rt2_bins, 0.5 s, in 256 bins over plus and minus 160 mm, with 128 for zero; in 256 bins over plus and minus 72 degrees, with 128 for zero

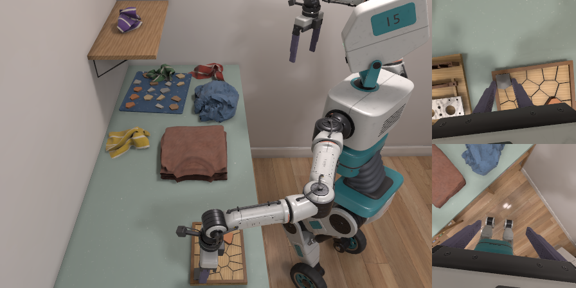R 371 -29 374, 0 0 -100, 0 -100 0, 128. L 70 807 31, 9 11 -99, 75 -66 0, 45. Base. Camera -354 1149 1060, 54 -51 -67, -68 -73 0

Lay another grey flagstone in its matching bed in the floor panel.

0 128 128 128 128 128 128 0 134 122 149 127 128 124 138 128 128 128
